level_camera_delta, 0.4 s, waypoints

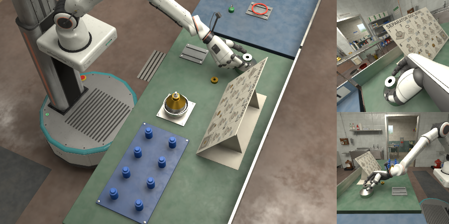R 333 1593 1377, 82 55 14, 17 0 -99, 38, tips 21 26 177, 21 108 178, 9 62 105, -14 57 94, -30 55 85. Base. Camera 1671, -2 83 56, 100 2 0

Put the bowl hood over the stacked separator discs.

R499500500500500500487t500510500i500494500m500499499r500500500l500500500 B500500500
